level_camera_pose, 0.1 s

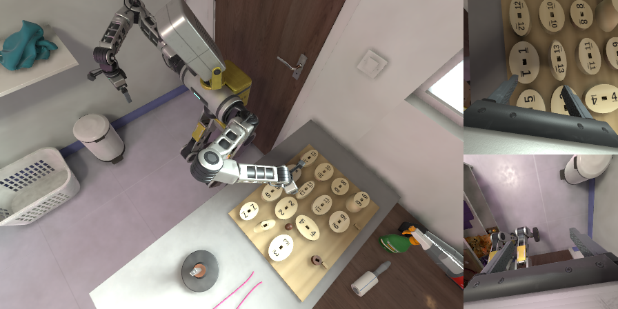R -461 865 757, 0 100 0, -66 0 75, 110. L 334 927 346, 47 86 21, 38 2 -92, 87. Base. Camera 1827, 7 89 45, 100 -8 0
R385716439500600500434500575110 L583732337547586521538502408087 B500500500

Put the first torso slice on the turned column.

L589733348552577537557501418099
